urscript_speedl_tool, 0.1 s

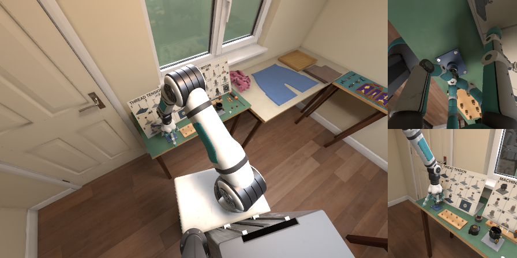R -168 849 516, 0 100 0, 74 0 67, 12, tips 0 -14 132, 97 -31 142, 9 11 132, -8 12 133, -100 -33 140. Camera 906, 0 84 55, 100 0 0

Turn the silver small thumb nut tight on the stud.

speedl(in_tool([0.000, 0.000, 0.000, 0.00, 0.00, 0.00]), a=5)
rq_move(239)
set_thumb([0.000, -0.030, 0.010])
set_index([0.000, 0.000, 0.010])
set_middle([0.011, 0.020, 0.010])
set_ring([-0.010, 0.010, 0.010])
set_little([0.000, 0.000, 0.000])
